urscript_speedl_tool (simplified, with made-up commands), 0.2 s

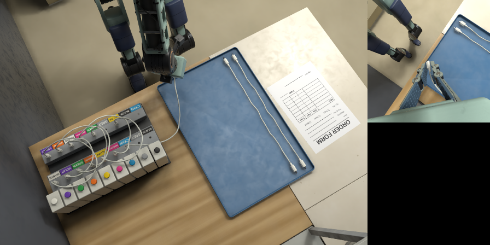R -21 1044 468, 14 94 31, 97 -7 -22, 12. Base. Camera 1160, 0 96 26, 100 0 0

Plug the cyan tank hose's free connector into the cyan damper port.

speedl(in_tool([-0.001, -0.107, -0.069, 0.17, -0.53, -0.46]), a=5)
rq_move(255)
set_base([0.000, 0.000, 0.00])
